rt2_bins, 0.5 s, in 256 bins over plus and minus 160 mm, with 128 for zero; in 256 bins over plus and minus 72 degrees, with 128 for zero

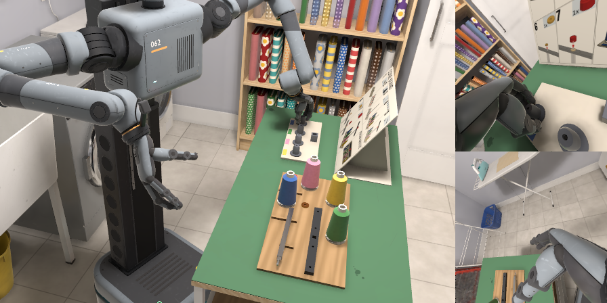R 457 -287 292, 63 62 -45, 26 -73 -64, 96, tips 17 -13 122, 29 106 123, 6 107 125, -18 107 121. L 260 585 34, -1 1 -100, -5 -100 0, 35, tips 16 -21 124, 26 -73 125, 6 -72 124, -13 -40 66. Base. Camera 1055 -880 916, -53 66 -54, 76 65 4

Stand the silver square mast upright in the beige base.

0 128 128 128 128 128 128 0 128 128 128 128 128 128 128 128 128 128 128 128 128 128 148 128 128 128 162 128 128 128 128 128 128 128 128 128 128 128 128 128 128 128
